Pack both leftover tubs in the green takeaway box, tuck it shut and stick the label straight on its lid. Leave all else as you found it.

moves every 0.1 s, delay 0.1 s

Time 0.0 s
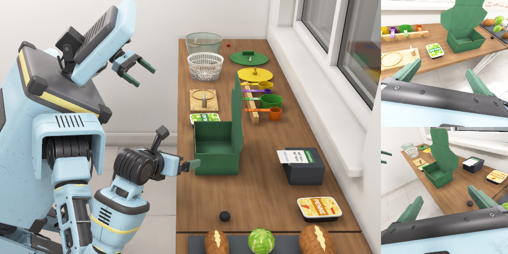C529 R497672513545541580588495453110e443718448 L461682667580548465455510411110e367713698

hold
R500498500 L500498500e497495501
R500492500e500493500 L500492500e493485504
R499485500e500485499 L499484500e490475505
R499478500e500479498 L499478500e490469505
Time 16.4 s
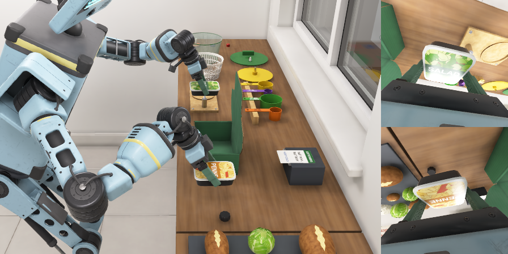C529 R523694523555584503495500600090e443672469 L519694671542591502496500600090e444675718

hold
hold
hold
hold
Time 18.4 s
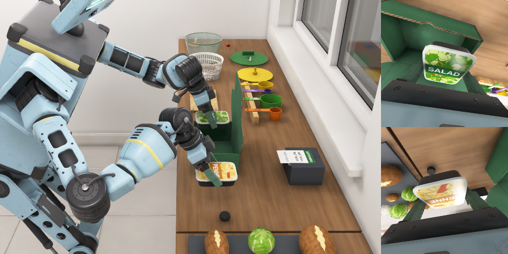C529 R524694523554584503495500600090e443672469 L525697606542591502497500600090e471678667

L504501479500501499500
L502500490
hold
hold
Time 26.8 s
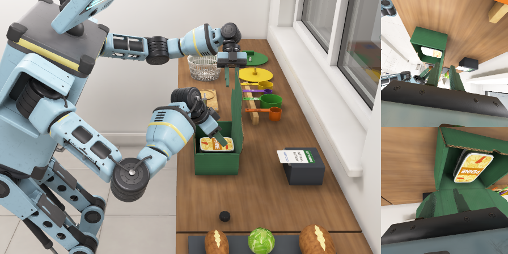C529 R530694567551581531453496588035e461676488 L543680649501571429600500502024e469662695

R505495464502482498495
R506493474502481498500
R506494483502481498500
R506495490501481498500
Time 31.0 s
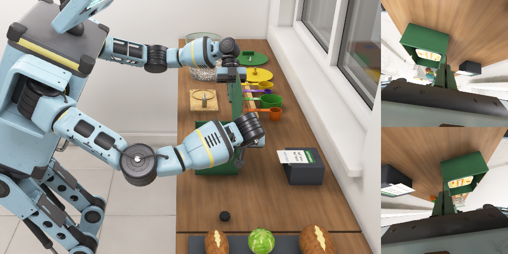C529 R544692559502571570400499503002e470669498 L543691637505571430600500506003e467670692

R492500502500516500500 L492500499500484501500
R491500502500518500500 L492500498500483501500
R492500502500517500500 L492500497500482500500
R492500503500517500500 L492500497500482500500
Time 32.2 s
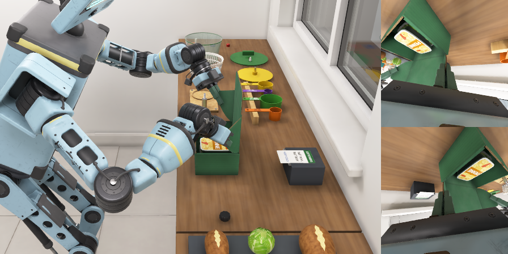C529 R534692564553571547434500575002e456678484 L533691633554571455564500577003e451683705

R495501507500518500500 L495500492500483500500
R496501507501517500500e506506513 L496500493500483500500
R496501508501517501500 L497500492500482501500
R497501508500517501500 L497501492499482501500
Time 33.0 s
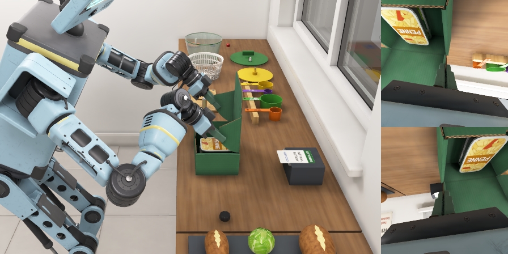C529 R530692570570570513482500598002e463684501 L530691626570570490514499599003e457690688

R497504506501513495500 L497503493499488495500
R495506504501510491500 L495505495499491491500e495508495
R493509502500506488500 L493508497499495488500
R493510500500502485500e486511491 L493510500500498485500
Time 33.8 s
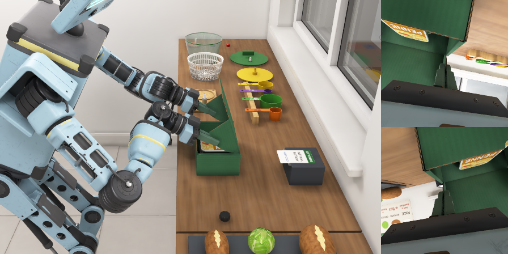C529 R526698573592540501499500600002e454694499 L526697623591540502498500600003e446699690

R496508499499499489500 L496509501501501489500
R497505499499500493500 L497506501500501493500
R499502500500500497500 L498503501500500497500
hold
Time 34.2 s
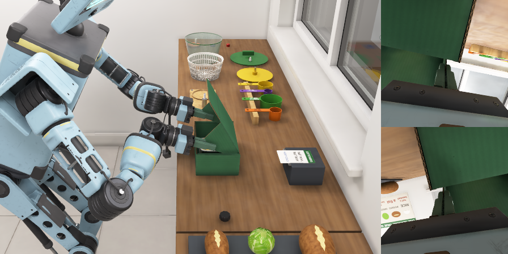C529 R524701572596526502497501600002e450697497 L524700623597526501500499600003e442701693

hold
L500501500500500500520
hold
hold
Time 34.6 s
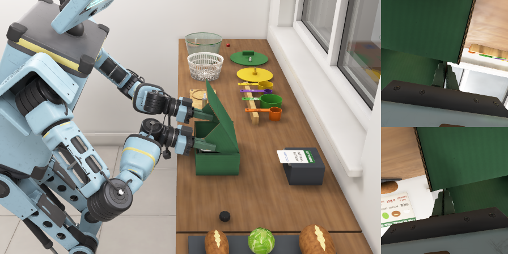C529 R524701572596526502497501600002e450697497 L524700624597526501500499600015e442701693

hold
L499500500
L494498500
L487496500
L480495500500501501500e495500506
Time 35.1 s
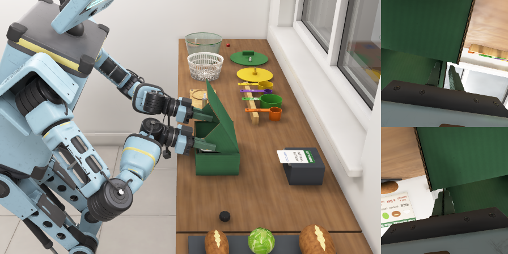C529 R524701572596527502497501600002e450697498 L522699624597526501499499600023e440702693

L476494500500503502505e495498510
L481495499501507504500
L488497499502511506507
L495498499502513508500
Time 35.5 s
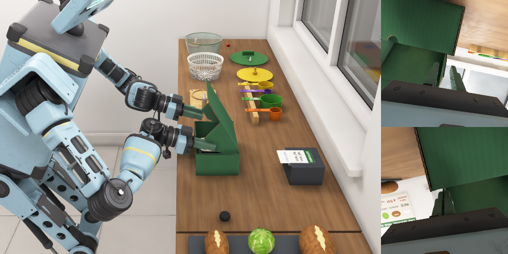C529 R524701572596527502497501600002e450697498 L513698623595531494507498600033e439699699

L499500499503515509505
L500501499503516509500
L500500499503516509504
L500497499503516509500e508471522
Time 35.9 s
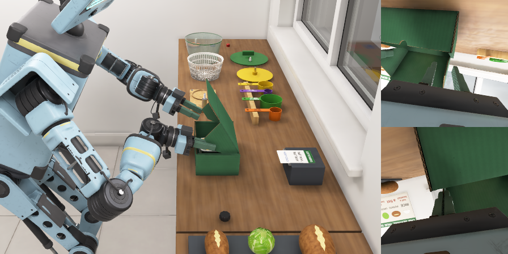C529 R524701572596527502497501600002e450697498 L512698623587543475530496595042e440690709

L501492500503516510504
L501484501503516510500
L501477502502516510503
L501473502502516510500
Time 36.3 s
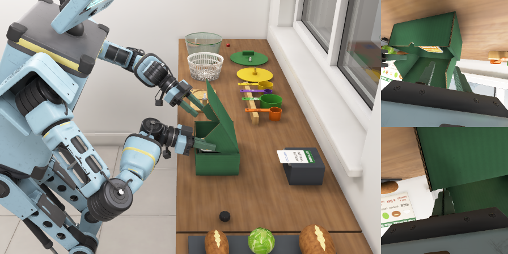C529 R524701572596527502497501600002e450697498 L513692623571556458552498585049e445676717

L501470503503516510503
L501469503503516510500
L501469503503516510504
L500468503502516510500
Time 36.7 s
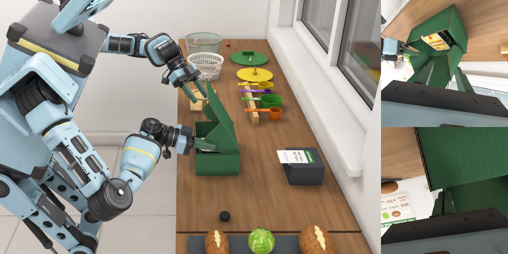C529 R524701572596526502497501600002e450697498 L514679625551567446570503571056e450662719

L500468503502516510503
L500468504503516510500
L500469503503516509504
L501472499503516509500
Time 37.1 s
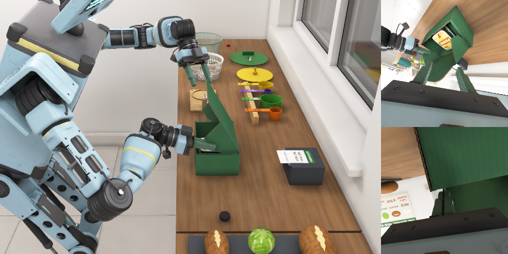C529 R524701572596526502497501600002e450697498 L514665627527575439584512553063e457653715

L505475494502516510505
L510483484502516510500
L515491474503516509506
L519497466503516509500e532482447
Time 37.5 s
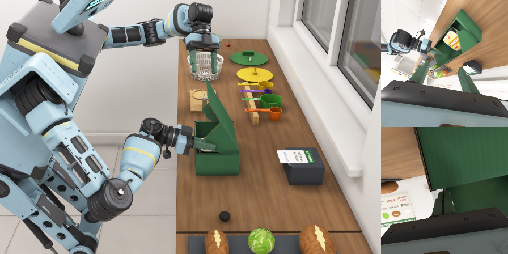C529 R524701572596526502497501600002e450697498 L516656624504578438591522534068e466648706

L521499463503515509505
L520501466503513508500
L517502471502511506500
L515506475502509505503
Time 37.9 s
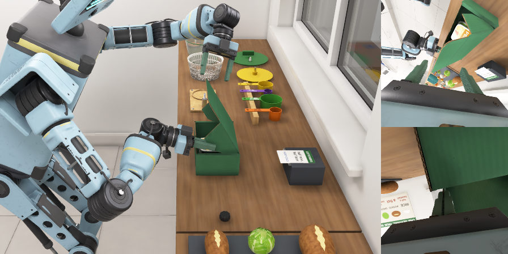C529 R524701572596526502497501600002e450697498 L525655609479580444593534513079e478641681

L513512479502507505500
L509518485502505503500
L503523493501503499500
L497524499500501496500
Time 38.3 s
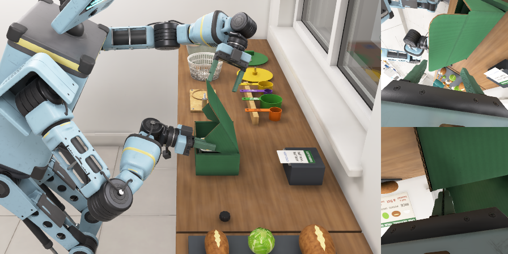C529 R524701572596526503497501600002e450697498 L530661599467579449592540502082e481637660

L491521501500499492500
L488518501500499490500
L488519500500500491500e495516529
L491521500501500494500
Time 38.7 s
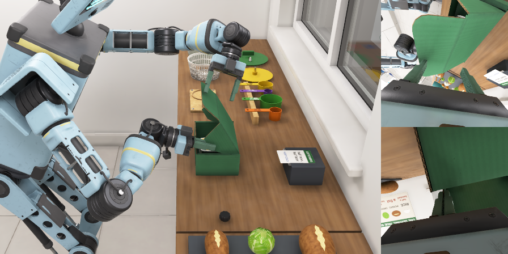C529 R524701572597526502497501600002e450697497 L526669599476582449596530502083e480646672

L495524501501500498500
L499525501500500501500
L502525500500500504500
L505524500500500505500
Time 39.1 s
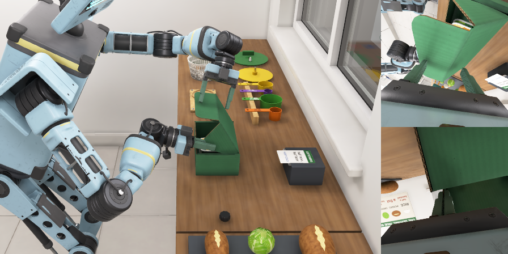C529 R524701572597526502497501600002e450697498 L523678599476583449596529502083e479651674

L508522500501499505500
L509519501501499504500
L509517501500500504500
L508515500500500503500
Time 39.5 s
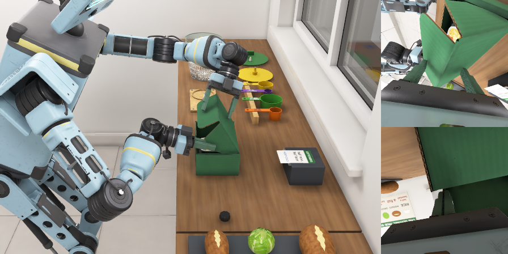C529 R524701572596526502498501600002e450697498 L527686599470581449593536502083e480653668

L505512500501500502500
L503508500501499502500
hold
hold
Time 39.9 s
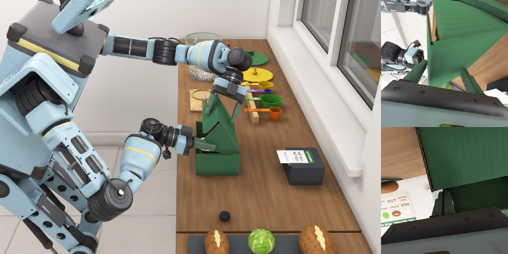C529 R524701572596526502498501600002e450697498 L529689599468580449592539502083e480653665

R500500500500500500514 L500503500500500500500
hold
hold
hold
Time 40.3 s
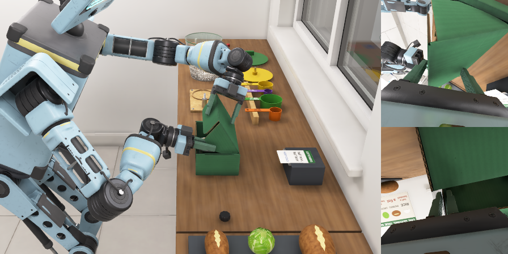C529 R524701572597526502498501600016e450697498 L529689599468580449592538502083e480653665

hold
R495499500
R489497500
R480496499e495501495
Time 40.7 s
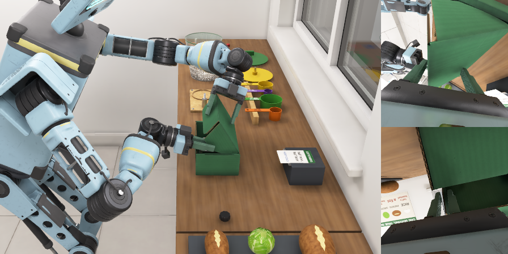C529 R522700572596526502498501600016e449697497 L529689599468580449592538502083e480653665

R472495497499499500510e493501492 L500503500501500500497
R471500491496498501500e488499485 L500504500501500498500
R474508483493497502526e485496477 L499505500500500496496
R481518474490495502500e482489466 L499508500500500491500
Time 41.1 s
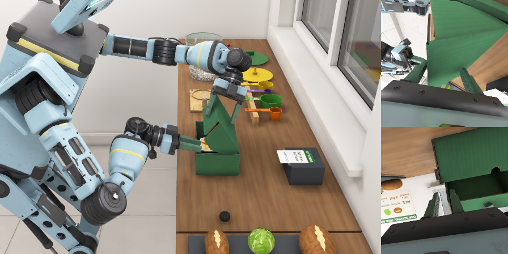C529 R510700568596528503495506600040e444696491 L529689599471581449594535502078e480654667

R488527467487492503520e479482459 L497512500501501486497
R493529465486492504500e479476460 L496512501501501484500
R495529465485492505510e481474465 L494513501500500483500
R503521472485491505500e490475474 L494515501500499483500
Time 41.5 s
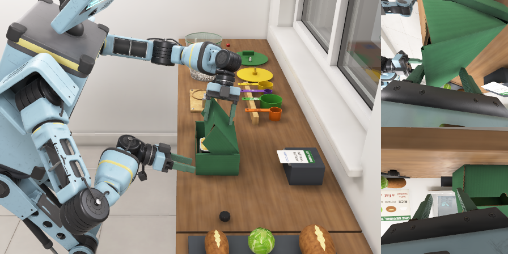C529 R506712553594534508482526595068e436687474 L527693599490586450599512501076e477658678

R512512481485491505500e500478483 L493516501501500483505
R523501491485491504500e512481493 L493515501501500484500
R531492499485491504500e520482500 L493515501500500486507
R534488502485492505500e524483505 L492513501500500492500
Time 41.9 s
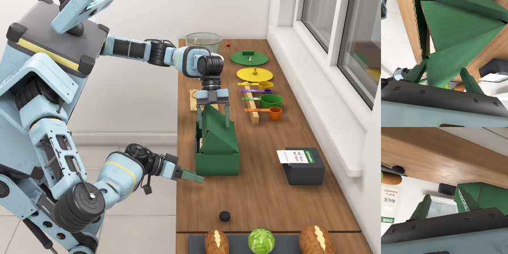C529 R515714548590543512467545583068e440678470 L524699599512586450599486501090e472663688

R535486503485492505500e526482507 L493511501500500497506
R535486503484491504500 L492510500501500503500
R534486503484491504500 L492508500501500508504
R534487503485492505500 L493506500500500512500
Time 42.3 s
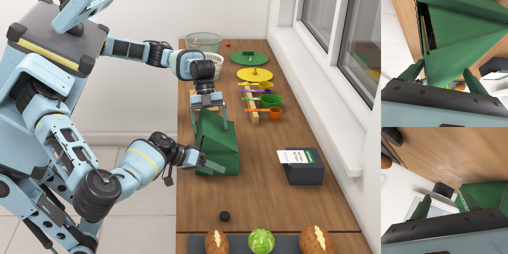C529 R530708550585551512454560565068e450671473 L521701599512586450599486501102e471665689

R535487503485492505500 L494507500500500513500e504498493
R535486502485491504500 L494507500501500514500
R534486502485491504500e523477515 L495507500501500515500
R534487502485491504500e523476517 L497505500500500513500
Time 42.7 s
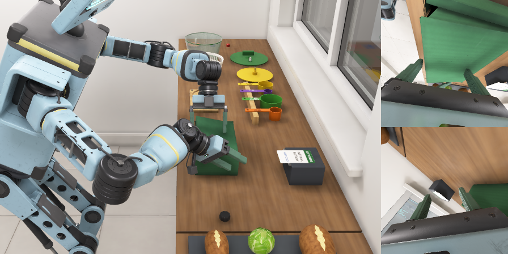C529 R545702551580560510442569543068e461662479 L519703599497586450600504501102e473664686

R535486502484491504500 L498504500500500509503
R534487502484491505500 L498500501
R534486502485492505500 L500493503500500502491
R533486502486492504500 L504489510497499499500
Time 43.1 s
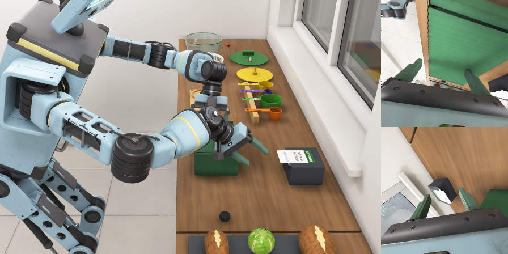C529 R561696551574567506433572518068e471653489 L519702599490586450599511500097e473663684

R530488502487492503500 L508488518493499496484
R523491501489494503500 L512494526490500493500
R515494501492496502500 L515500532489500491493
R508497500 L513503528490499492500
